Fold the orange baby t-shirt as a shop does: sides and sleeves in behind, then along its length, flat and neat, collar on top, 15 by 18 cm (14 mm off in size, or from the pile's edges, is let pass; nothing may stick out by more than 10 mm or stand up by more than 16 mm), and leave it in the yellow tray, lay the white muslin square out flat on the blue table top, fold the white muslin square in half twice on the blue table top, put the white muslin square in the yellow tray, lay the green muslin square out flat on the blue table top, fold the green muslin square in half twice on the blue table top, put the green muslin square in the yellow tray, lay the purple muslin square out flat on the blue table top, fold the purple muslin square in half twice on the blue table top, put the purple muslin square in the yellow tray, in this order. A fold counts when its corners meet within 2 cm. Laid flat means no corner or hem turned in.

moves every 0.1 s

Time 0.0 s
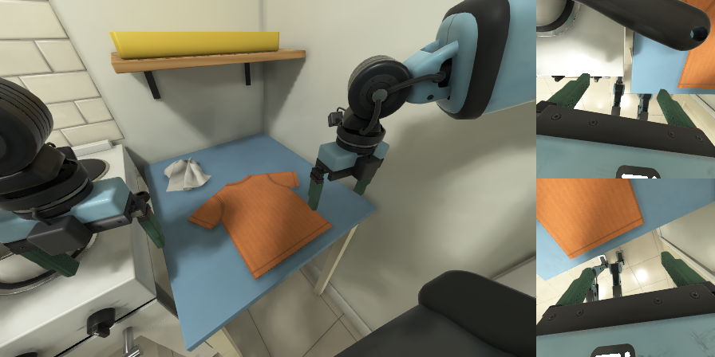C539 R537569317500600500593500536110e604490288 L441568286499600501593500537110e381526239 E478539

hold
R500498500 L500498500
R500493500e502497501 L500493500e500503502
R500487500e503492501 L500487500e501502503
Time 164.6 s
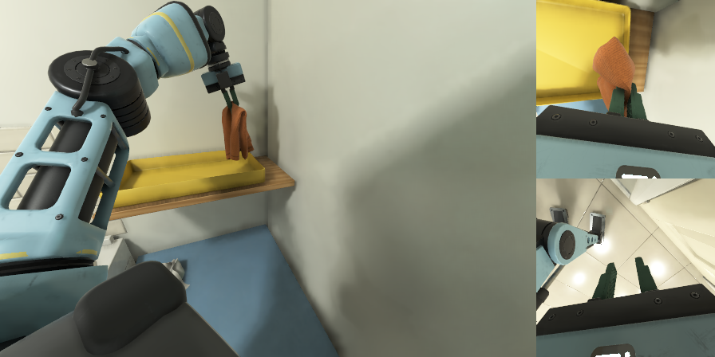C526 R565732197500600500596500472032e575620146 L475515402525594522594471516006e438501327 E536526

hold
hold
hold
hold
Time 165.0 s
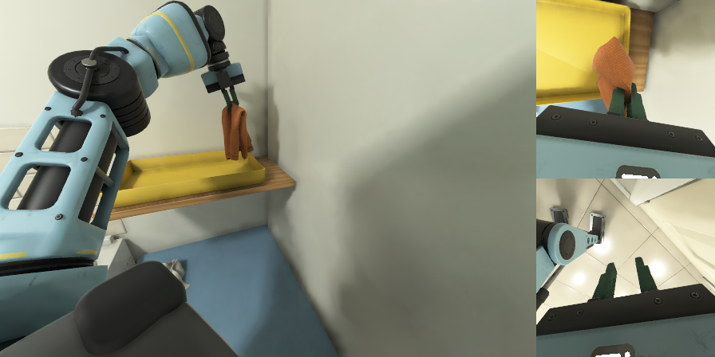C526 R565732197500600500596500472032e575620146 L475514402525594522594471516006e438501327 E536526

hold
hold
L498503498498499502500
L496506495496497504500
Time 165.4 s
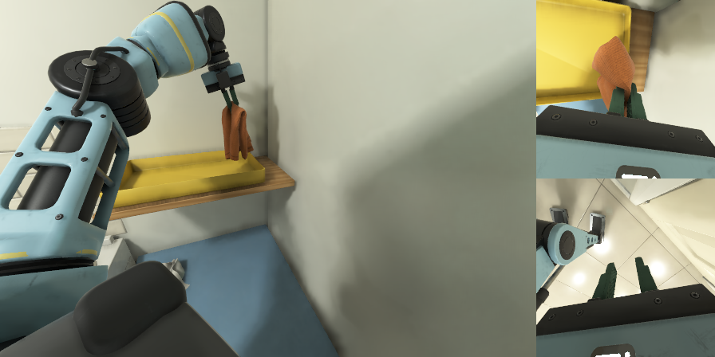C526 R565732197500600500596500472032e575620146 L475515402525594522594471516006e438501327 E536526

L495509493494496506500
Re501500500 L493510491493496507500e504506505
L492511491491495508500e504508506
L491512490491494508500e505507506
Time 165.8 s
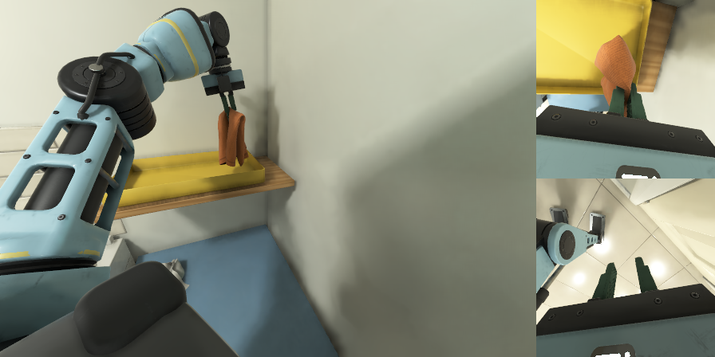C526 R565732196500600500596500472032e575620146 L472519398514598512595483526006e439503329 E536526

L492512490491494508500e506507506
L492509490492495507500
L493510492492496506500
L495508494494497505500
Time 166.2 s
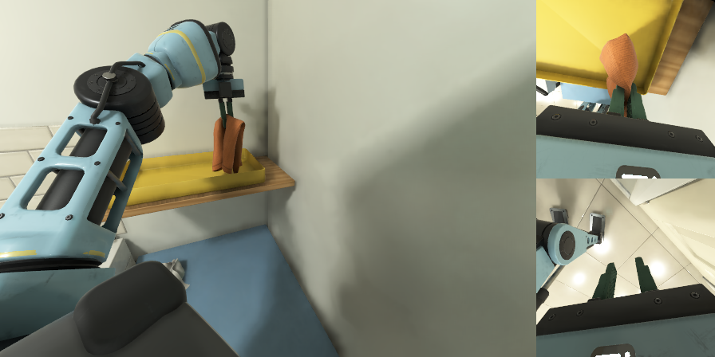C526 R565732197500600500596500472032e576620146 L469524394503600501594497534006e442505331 E536526

L497503496497498503500
hold
hold
hold
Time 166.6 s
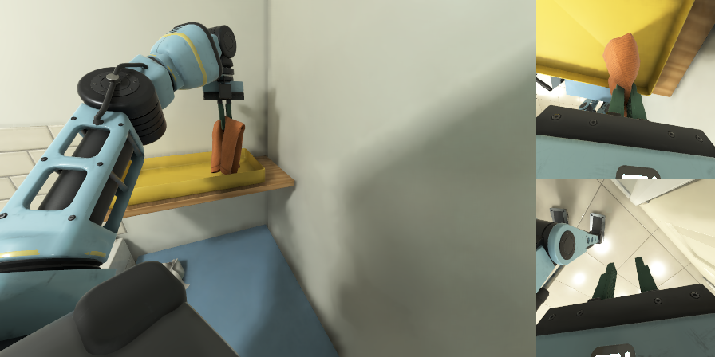C526 R565732197500600500596500472032e575620146 L468525393501600498593500536006e442506331 E536526

hold
hold
hold
hold
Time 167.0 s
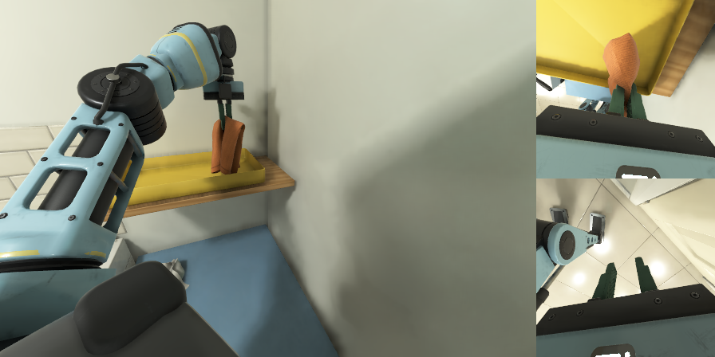C526 R565732197500600500596500472032e576620146 L468525393501600498593500536006e442506331 E536526

hold
hold
hold
hold
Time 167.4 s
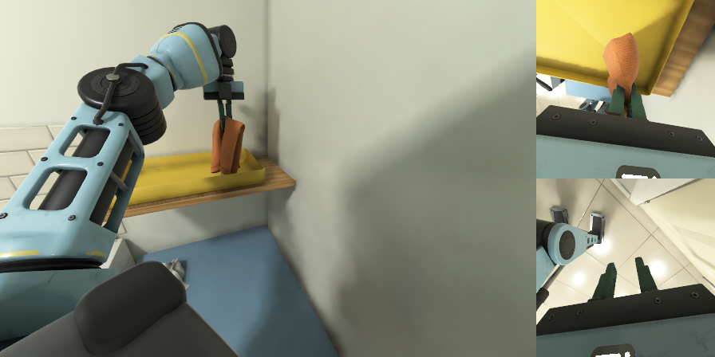C526 R565732197500600500596500472032e576620146 L468525393501600498593500536006e442506331 E536526

hold
hold
hold
hold
hold
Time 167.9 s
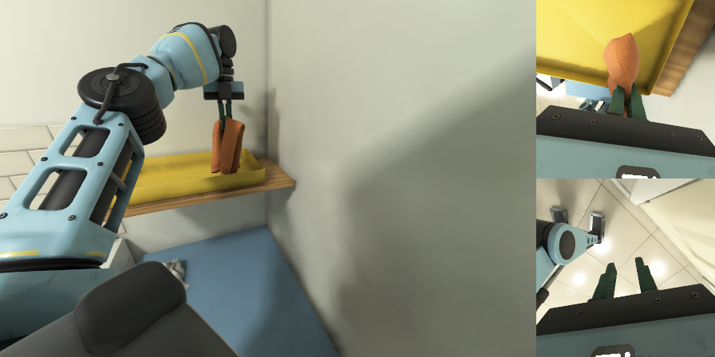C526 R565732197500600500596500472032e576620146 L468525393501600498593500536006e442506331 E536526

L499500501
L498500502501500499500
L497501503501500498500
L496500504501500498500
